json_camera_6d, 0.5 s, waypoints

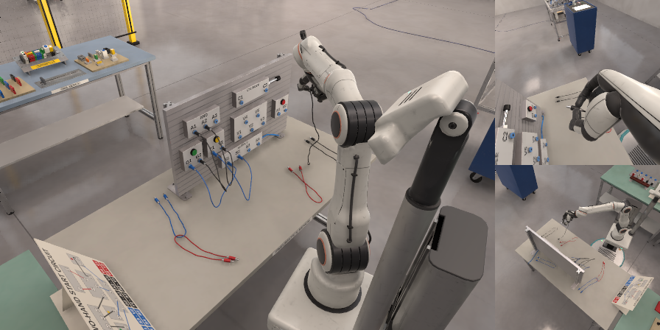R 240 -292 1405, -31 28 91, 95 7 31, 0, tips 25 52 155, 26 78 157, 9 64 89, -14 61 79, -31 60 72. Base. Camera 1093, 1 -78 -63
{"arm": {"position": [0.240, -0.292, 1.405], "rotation": [-0.021, -0.956, 0.291, 0.949, 0.073, 0.307], "gripper": 0.000, "thumb": [0.025, 0.052, 0.155], "index": [0.026, 0.078, 0.157], "middle": [0.009, 0.064, 0.089], "ring": [-0.014, 0.061, 0.079], "little": [-0.031, 0.060, 0.072]}, "base": [0.000, 0.000, 0.000]}

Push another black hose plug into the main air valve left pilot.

{"arm": {"position": [0.159, -0.298, 1.368], "rotation": [-0.086, -0.931, 0.355, 0.843, 0.122, 0.524], "gripper": 0.000, "thumb": [0.026, 0.062, 0.150], "index": [0.028, 0.069, 0.151], "middle": [0.009, 0.064, 0.089], "ring": [-0.015, 0.060, 0.080], "little": [-0.031, 0.059, 0.072]}, "base": [0.000, 0.000, 0.000]}
